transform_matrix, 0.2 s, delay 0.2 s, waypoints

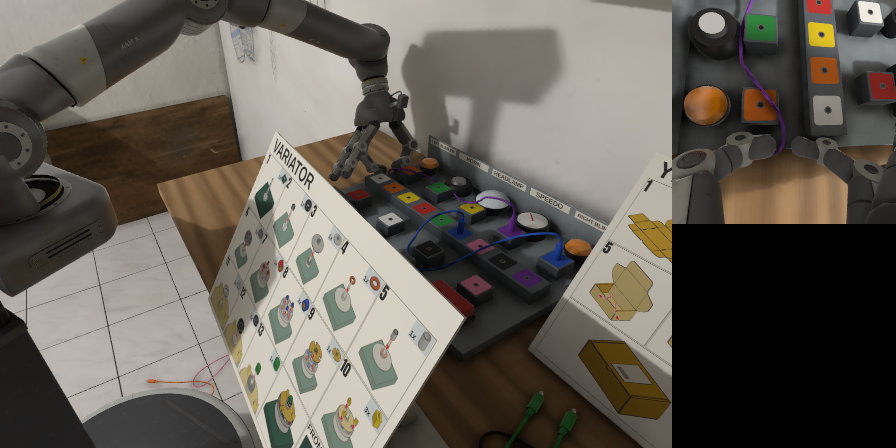R 663 -331 889, -33 -38 -86, -85 51 10, 16, tips 0 -21 158, 30 124 157, 0 18 160, -30 125 157. Base. Camera -184 -755 1384, 69 47 -56, 54 -84 -4
matrix: -0.400 -0.855 -0.331 0.663 -0.771 0.509 -0.382 -0.331 0.494 0.102 -0.863 0.889; gripper: 0.016; thumb: 0.000 -0.021 0.158; index: 0.030 0.124 0.157; middle: 0.000 0.018 0.160; ring: -0.030 0.125 0.157
base: 0.000 0.000 0.000

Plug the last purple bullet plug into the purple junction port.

matrix: -0.389 -0.858 -0.335 0.660 -0.775 0.501 -0.385 -0.334 0.498 0.110 -0.860 0.882; thumb: 0.000 -0.021 0.157
